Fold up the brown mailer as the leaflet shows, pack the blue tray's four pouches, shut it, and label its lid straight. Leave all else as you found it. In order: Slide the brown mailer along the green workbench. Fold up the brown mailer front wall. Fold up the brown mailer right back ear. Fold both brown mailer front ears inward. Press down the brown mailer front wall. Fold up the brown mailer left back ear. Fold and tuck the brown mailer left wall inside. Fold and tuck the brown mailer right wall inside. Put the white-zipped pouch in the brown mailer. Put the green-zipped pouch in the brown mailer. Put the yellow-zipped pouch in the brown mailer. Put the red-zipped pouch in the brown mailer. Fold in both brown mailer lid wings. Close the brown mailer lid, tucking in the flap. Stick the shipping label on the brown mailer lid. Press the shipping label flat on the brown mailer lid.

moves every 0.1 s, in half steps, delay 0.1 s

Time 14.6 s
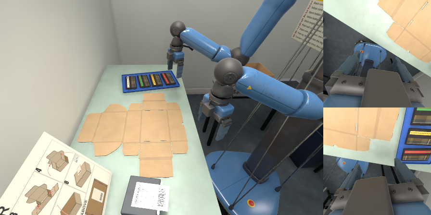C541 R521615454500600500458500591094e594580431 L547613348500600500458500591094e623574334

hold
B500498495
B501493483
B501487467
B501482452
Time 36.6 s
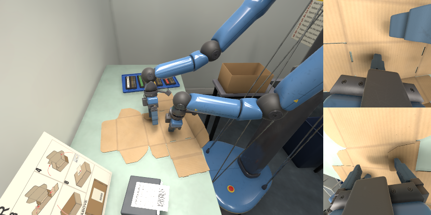C541 R493652396508593464479537591094e561576439 L515658385488598518496482598000e600593355

R500484508502500504500 L506440478500498500500
R502466516506502510500 L512422470500492500510
R504446528508504514500 L531420466500468502500
R507432538510508516492 L547424469502440502524
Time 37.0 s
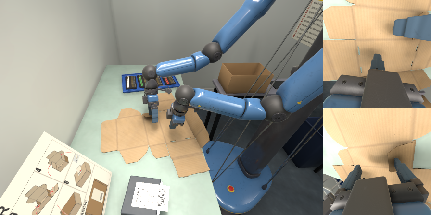C541 R492648398505594465479535591094e565579440 L516647381487598518493481598000e603594354

R521434550512522514500 L558440473502416502500
R535448563510538512476 L566458477502402504536
R551468573508554506500 L572470477504398506500
R563482581506566500472 L574480475508400508540
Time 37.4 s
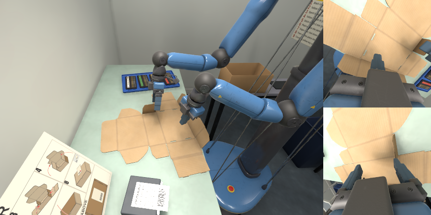C541 R497635408489596473491526596083e580588445 L529633374476597508440479577000e618597351

R567488583504570500500 L574496471512408512500
R567492581502570500487 L573512469516420518500
R571498577500570500500 L571524469518432522500
R573504571496570502497 L565528469516442522500
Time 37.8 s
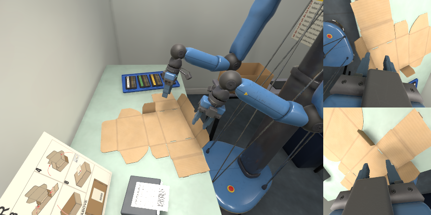C541 R511631426478596485540523589043e600596451 L545632368465594496407467518040e638597345

R569512561488566506500 L550522475514456518500
R567520551482560510500 L536516485510468512500
R565526543480558512500 L518510492506482506500
R563528535478554512500
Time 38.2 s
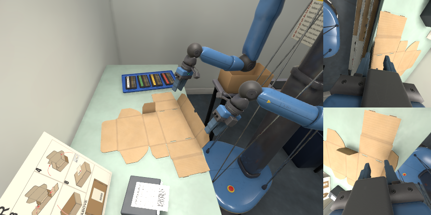C541 R527634440467594490576533556040e623598456 L557637363455589491413454481040e656593336

R552522527480544512500
R538516521486530508500 L500500500
R520508510494516504500
hold
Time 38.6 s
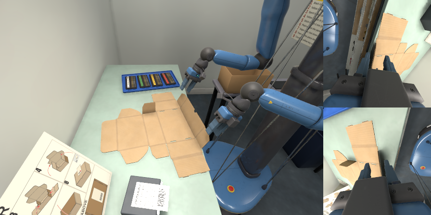C541 R538639446456589489587545522040e643594457 L557637362454589491414454479040e657593336

hold
hold
R494512500500500500489 L496512498500500500489
R490522498500500502475 L494524498500500502476
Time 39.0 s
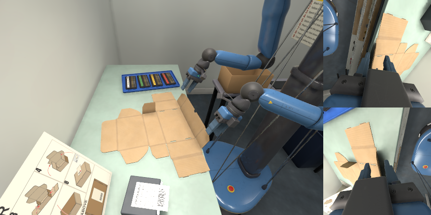C541 R539639447456589490587545520040e644594457 L557637362455589491414454479040e657593336

R488526496 L492532498
R486528496500498500467 L490534498498500502467
R486526498 L488532498
R488522498500498502500 L490526498500502500500
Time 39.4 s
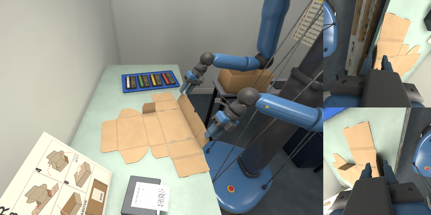C541 R536645446455589490586546520028e642595457 L555644362453588490415452479022e656593337

R486508494506486504500 L488510498494514500500
R484494490516468504500 L484494502484532498500
R478486486526446506500 L474486504472554496500
R472482480534428509500 L466482505464572493500
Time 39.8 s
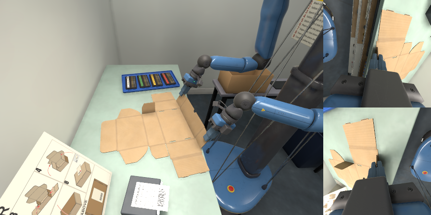C541 R533647445454588489582546533005e639595457 L552647362453588491412452493005e655594338

R470482472538416511500 L460480513460582493500
R475482464540412511500 L460482521456588493500
R483484458542410513500 L466484529454590493500
R491488454542408515500 L471486536456590495500
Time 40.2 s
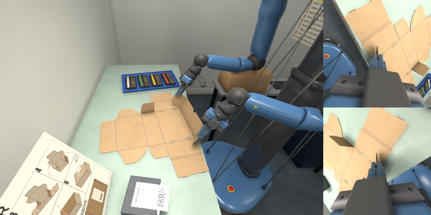C541 R527643439455588486541534585005e632597457 L544643364452588493426464557005e647596342

R497492454542410515500 L477490540456590495500
R505496452542410515500 L483494544454590495500
R513500454540410515500 L491500546454590497500
R521504458540410515500 L499504548456588497500
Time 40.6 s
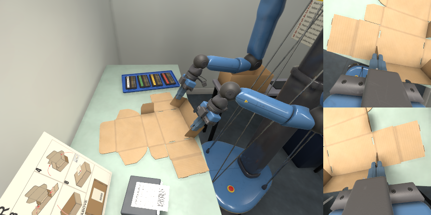C541 R526641428456588484472503596005e629597458 L539641373452588495482495598005e640597343

R529510462540410517500 L509508546456588497500
R535512467540410519500 L515512544456590499500
R538514477538414519500 L521514538458586499500
R536516485534422517500 L526516530460578499500
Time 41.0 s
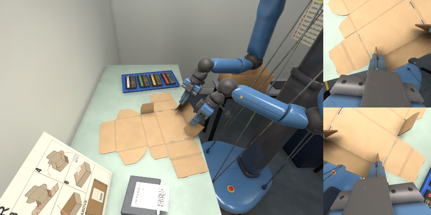C541 R532643420456588481420471552005e632597460 L540643383451587498548528583005e637597343

R528514488528440512500 L522512522470560500500
R520510492518458508500 L516508514480542500500
R512506496508478502500 L508504508490522500500
R504504498502496498500 L502504504498504500500
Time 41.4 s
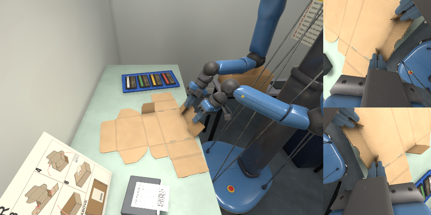C541 R538645417456587480410456503007e636596463 L545645388451587500578544544006e638597341

R496502500494512496500 L494500498508488498500
R488498502486528492500 L488496494516474498500
R478492506478548488503 L480492484526454498503
R468486511472564486514 L476488476532436499514
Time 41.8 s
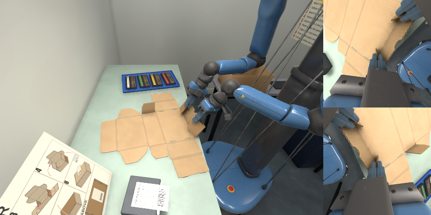C541 R537645418456588480410458512005e635596463 L544645388451587500575543551005e638597342

R464486517468574485500 L479486468536424501500
R466486523468582485528 L481486464536418503527
R472486528470580488500 L487486462534422503500
R478490530472572492509 L493490466530430502508
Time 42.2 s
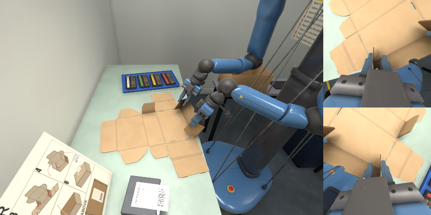C541 R530642421456588484429476566032e630597460 L539642381451587496534523591032e637597344

R486494524480556494500 L496494472522444502500
R494494516486538496500 L500494480514462502500
R502484512492520498500 L508482490508480500500
R512470506496510498489 L516468496504490498512
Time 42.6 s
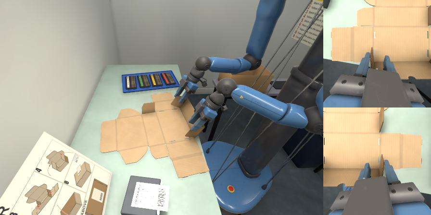C541 R526641426454588489464493593041e628597459 L538640375453588491491506599040e637597344

R514462492494508490500 L514458492506492494500
R506464474490508480469 L502454484510490486523
R483488448487508468500 L478470472514490478500
R459516429485508460481 L455494463516494470525
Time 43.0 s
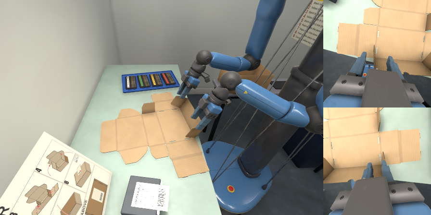C541 R529633425461591487470501596020e625598458 L541632373458591492483501599066e636597345

R443538433489506464500 L437514459517494468500
R439552447492502470500 L429526461514494472505
R443558465496500478500 L431538467510498478500
R448558479500498486500 L432546475506500484500
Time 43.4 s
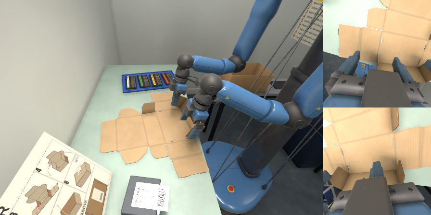C541 R516642410488597480478517596000e596594447 L526635363481598504478492597094e611596350

R464550489500498492500 L434552481502500488500
R478542496500498496500 L434556483500500490500
R490540500 L434556481500500490500
R496538500 L436552481502502490500
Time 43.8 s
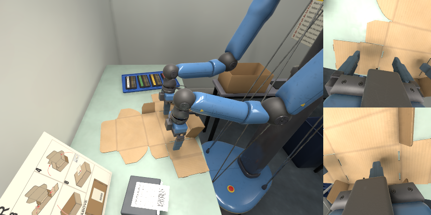C541 R509652407494598480477518596000e588592445 L513645359491599506477492597094e598592350

R500534500 L450542487502502494500
R500528500 L466528491500500496500
R502516500 L484512496
L496502500
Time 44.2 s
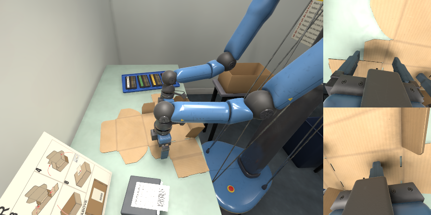C541 R508659407494598481477518596000e587591444 L501655356498600507477492597094e582584349

hold
hold
hold
hold
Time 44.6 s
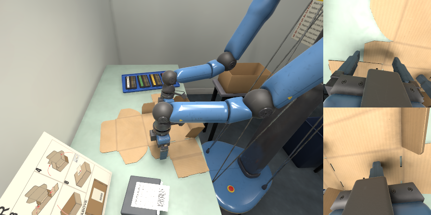C541 R508659407494598481477518596000e587591444 L501655356497600507477492597094e581584349

L498502500
L496502500
hold
hold
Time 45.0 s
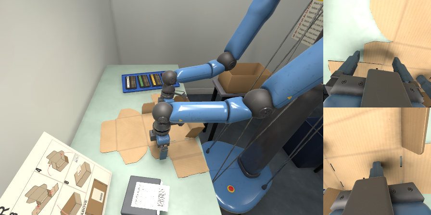C541 R508659407494598481477518596000e587591444 L501655356497600507477492597094e581584349

hold
L496510502
L494518502
L494518506
L494514510
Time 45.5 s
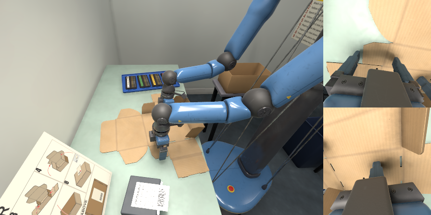C541 R508659407494598481477518596000e587591444 L500657356497600507477492597094e580583349

L494508512
L494500514
hold
hold
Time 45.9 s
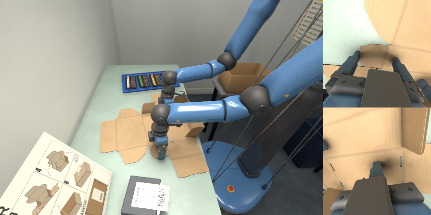C541 R508659407494598481477517596000e587591444 L499659358497600506477493597094e578582350

L498494510
L498486510
L500482510
L500478512
